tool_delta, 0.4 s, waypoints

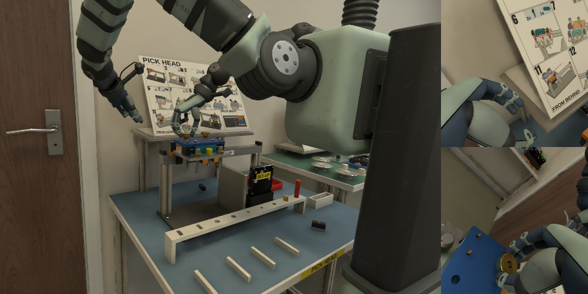R -95 119 731, 0 100 -1, -94 0 -35, 20, tips 12 23 104, 19 56 105, 4 55 105, -9 37 47. L -246 89 770, 51 82 26, 47 -1 -88, 30, tips 12 -18 104, 20 -61 105, 6 -61 105, -9 -34 55. Base. Camera 401, 1 21 98, 100 -5 0

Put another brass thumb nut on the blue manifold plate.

R500499500500498500514t501493500i500506500m500509500r500499503 L500500500500500500501t500500500i500500500m500500500r500500500 B500500500
